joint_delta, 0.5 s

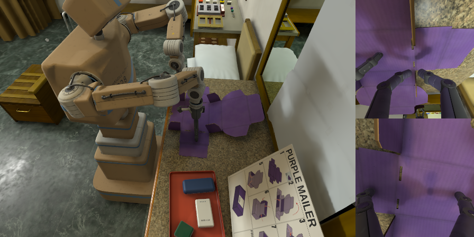R joints 104 -1 -114 75 -69 14 71, 441 -88 5, 4 0 -100, -9 100 -1, 126, tips 0 -90 136, 0 91 136. L joints 112 4 -113 109 -70 -19 102, 451 90 56, 50 -2 -86, 4 100 0, 11, tips 0 15 144, 0 -13 145. Torso joints 377. Base. Camera 411 -737 785, -6 66 -75, 100 9 0

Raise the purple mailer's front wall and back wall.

R490476484477495499498500t500513506i500473512 L548491541659489637654513t500506501i500493501 T499 B500500500
